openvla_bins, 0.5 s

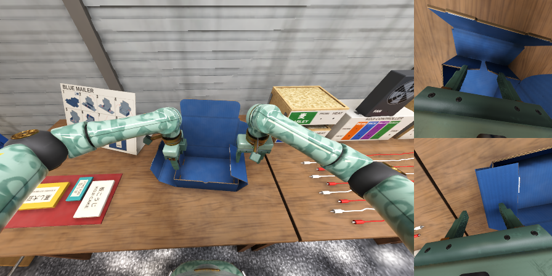R 161 85 544, 1 68 73, -100 -4 5, 70. L -120 88 579, 1 69 72, 8 -72 69, 68. Base. Head 0 46. Camera 567, 0 -70 -72

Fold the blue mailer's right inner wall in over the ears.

120 131 132 128 128 128 161 129 129 129 128 128 128 129 128 128 128 128 128
